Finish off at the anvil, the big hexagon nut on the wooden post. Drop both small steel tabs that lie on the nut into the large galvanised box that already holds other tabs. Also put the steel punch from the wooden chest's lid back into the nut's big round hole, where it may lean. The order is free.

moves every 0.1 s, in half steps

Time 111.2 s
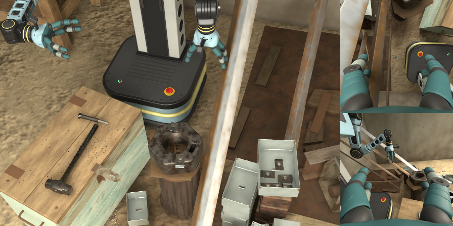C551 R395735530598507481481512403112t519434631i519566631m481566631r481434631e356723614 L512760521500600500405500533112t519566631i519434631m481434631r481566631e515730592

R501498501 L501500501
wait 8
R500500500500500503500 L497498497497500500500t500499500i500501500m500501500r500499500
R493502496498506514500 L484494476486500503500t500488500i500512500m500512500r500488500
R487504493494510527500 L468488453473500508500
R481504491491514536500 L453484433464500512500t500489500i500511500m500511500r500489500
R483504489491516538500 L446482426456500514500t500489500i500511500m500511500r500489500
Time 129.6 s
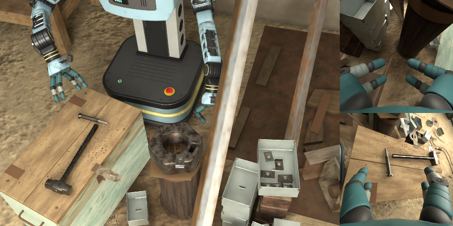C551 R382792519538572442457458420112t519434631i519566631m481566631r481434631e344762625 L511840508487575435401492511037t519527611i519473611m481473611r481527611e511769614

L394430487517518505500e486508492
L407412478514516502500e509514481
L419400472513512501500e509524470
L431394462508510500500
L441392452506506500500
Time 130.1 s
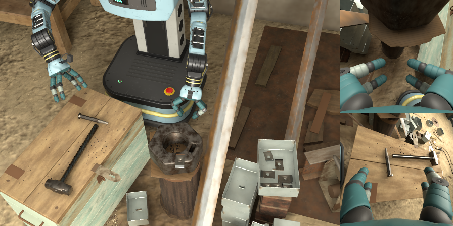C551 R382792519538572442457458420112t519434631i519566631m481566631r481434631e344763625 L490821504479581445403489520037t519527611i519473611m481473611r481527611e509773610

L452398440
L463406434500502500500
L473420427496500499500
L480430423494498497500
L485442417493496496500
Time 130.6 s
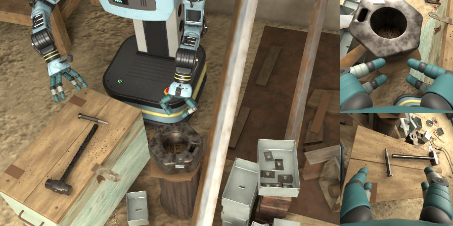C551 R382792519538572442457458420112t519434631i519566631m481566631r481434631e344763625 L482801489480581444403490521037t519527611i519473611m481473611r481527611e503783590

L492448410491494497500e482520394
L497456398489492497500e486512396
L500462390487490496500e486504396
L506470384483488495500e486498401
L511476381483488495500e488494408
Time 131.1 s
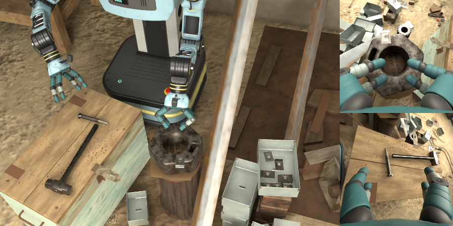C551 R382792519538572442457458420112t519434631i519566631m481566631r481434631e344762625 L481792465486577437401495516037t519527611i519473611m481473611r481527611e499786566

L513484385483488495500e492490418
L513490394483488495500
L512496409484490496500
L512500426486492498500
L510502454
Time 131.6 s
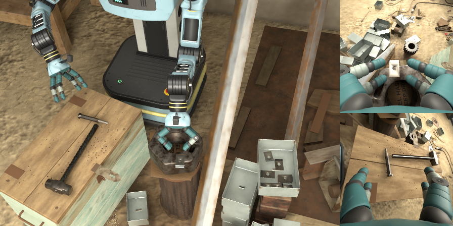C551 R382792519538572442457458420112t519434631i519566631m481566631r481434631e344762625 L484789442494570429400500508037t519527611i519473611m481473611r481527611e497783550

L507502479
hold
hold
hold
hold
L500516494500498500500
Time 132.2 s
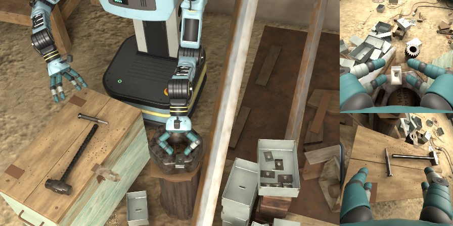C551 R382792519538572442457458420112t519434631i519566631m481566631r481434631e344762625 L484790440495568427400500507037t519527611i519473611m481473611r481527611e497782549

L498534487500496500500
L500546486500496500500
L501546490
L501538496
L500528500
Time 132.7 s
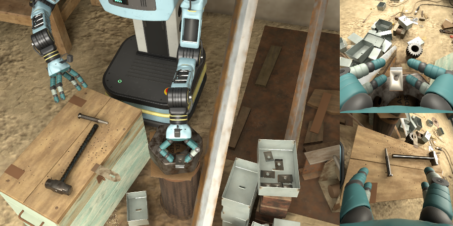C551 R382792519538572442457458420112t519434631i519566631m481566631r481434631e344762625 L484798437496568427400500505037t519527611i519473611m481473611r481527611e497782550

L501516501
hold
hold
Lt500496498i500504498m500504498r500496498
Lt500490498i500510498m500510498r500490498
L501506501m500511498r500489498
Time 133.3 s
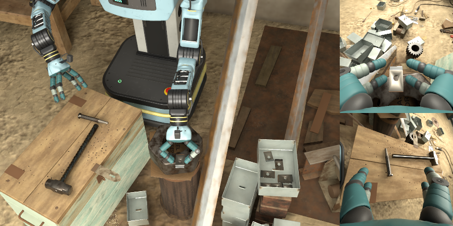C551 R382792519538572442457458420112t519434631i519566631m481566631r481434631e344762625 L484800437496568427400500505030t519523610i519476610m481476610r481524610e497783550

Lt500494499i500506499m500507499r500493499
Lt500496500i500506499m500505500r500495500
Lt500498499i500503498m500501499r500499499
Lt500496498i500506496m500505497r500495497
Lt500494496i500509494m500510494r500490494
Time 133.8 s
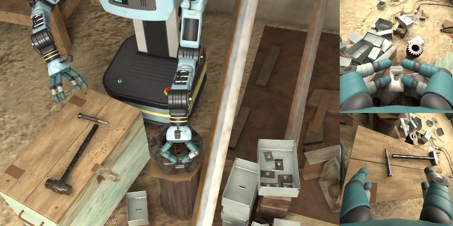C551 R382792519538572442457458420112t519434631i519566631m481566631r481434631e344762625 L484800437496568427400500505014t519515608i519485608m481483608r481517608e497783550

Lt500493495i500510493m500513492r500488492
hold
Lt500504504i500495505m500503501r500497501
L500492500t500505504r500496501
L500480500m500504501
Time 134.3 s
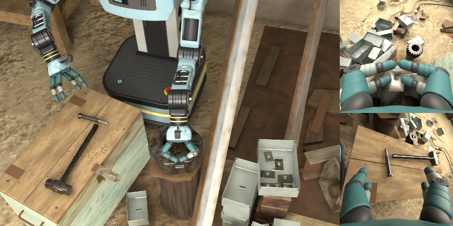C551 R382792519538572442457458420112t519434631i519566631m481566631r481434631e344762625 L484800437496569427400500505007t519513608i519490606m481483609r481517609e497783550

L500460500r500495500
L501448501m500505499
L501460501m500506498r500495498
L500478500m500506497r500494497
Lm500506496
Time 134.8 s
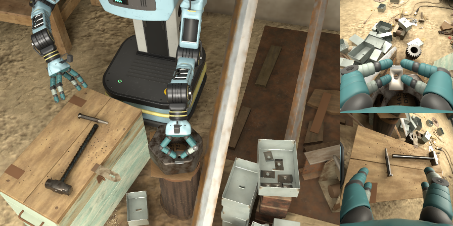C551 R382792519538572442457458420112t519434631i519566631m481566631r481434631e344762625 L484792437496568427400500505012t519514609i519486609m481483612r481517612e496782548

Lm500507496r500493496
Lm500507495r500493495
L500500506
L498498531503502500500m500508494r500492494e509508520
L494496558506506500500m500508494
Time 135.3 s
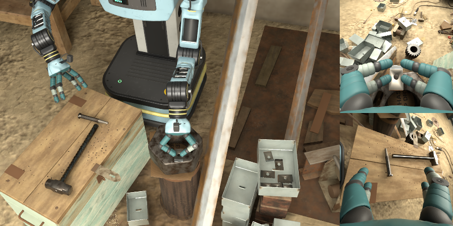C551 R382792519538572442457458420112t519434631i519566631m481566631r481434631e344762625 L484792440496569428400500506012t519514609i519486609m481483611r481517611e496782549

L492496584507510501500m500509493r500492494
L491498594507512501500r500491493
L491502602510512501500m500510493
L491506608511512500500m500510493r500490493
L494512610511512500500m500510492r500490492e519506587
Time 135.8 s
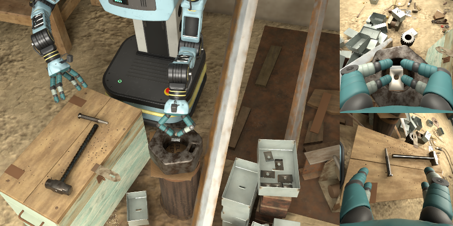C551 R382792519538572442457458420112t519434631i519566631m481566631r481434631e344762625 L482792462489573433401499515012t519514609i519486609m481483610r481517611e498785564

L497516610510512501500m500511492r500489492e524500591
L498522606509512503500e525494596
L503528599509510503500m500511492r500488492e524488597
L505536590509510503500m500512491r500488491
L508542585507508501500r500487491
